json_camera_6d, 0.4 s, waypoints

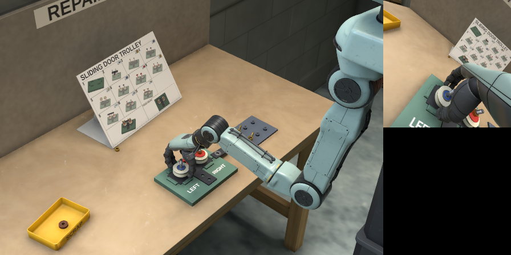R -36 140 1988, -2 78 63, -74 -43 51, 64, tips 19 14 148, 31 97 150, 8 97 150, -14 51 71. Base. Camera 1390, 1 -79 -62
{"arm": {"position": [-0.036, 0.140, 1.988], "rotation": [-0.669, 0.457, -0.587, -0.743, -0.432, 0.511], "gripper": 0.064, "thumb": [0.019, 0.014, 0.148], "index": [0.031, 0.097, 0.150], "middle": [0.008, 0.097, 0.150], "ring": [-0.014, 0.051, 0.071]}, "base": [0.000, 0.000, 0.000]}

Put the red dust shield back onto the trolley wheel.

{"arm": {"position": [-0.035, 0.093, 1.951], "rotation": [-0.669, 0.457, -0.587, -0.743, -0.432, 0.511], "gripper": 0.065, "thumb": [0.019, 0.014, 0.148], "index": [0.031, 0.098, 0.150], "middle": [0.008, 0.098, 0.150], "ring": [-0.013, 0.048, 0.080]}, "base": [0.000, 0.000, 0.000]}
